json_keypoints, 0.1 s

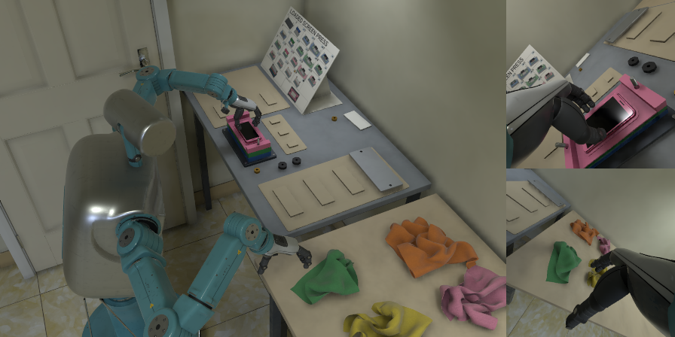R 474 -370 194, 0 0 -100, 100 0 0, 96, tips 15 -12 123, 21 106 124, 4 106 125. L 542 360 94, 0 0 -100, -99 -17 0, 46, tips 15 -16 124, 21 -78 125, 4 -77 125. Base. Camera 229 -1176 1318, 15 72 -68, 97 -23 -2
{"right": {"points": [473.9, -370.3, 314.0, 415.9, -370.4, 194.0, 531.9, -370.3, 194.0], "thumb": [15.0, -12.0, 123.1], "index": [21.2, 105.6, 124.3], "middle": [4.0, 106.3, 125.3]}, "left": {"points": [541.5, 360.5, 214.3, 508.9, 354.6, 94.3, 574.3, 365.6, 94.3], "thumb": [14.8, -16.0, 124.2], "index": [21.4, -77.6, 125.1], "middle": [4.2, -77.0, 125.2]}, "base": [0.0, 0.0, 0.000]}

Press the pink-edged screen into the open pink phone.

{"left": {"points": [541.3, 359.0, 210.1, 513.3, 354.8, 90.2, 569.1, 364.2, 90.1], "thumb": [14.8, -20.8, 124.2], "index": [21.4, -72.7, 125.1], "middle": [4.2, -72.3, 125.2]}, "base": [0.2, 0.1, 0.000]}
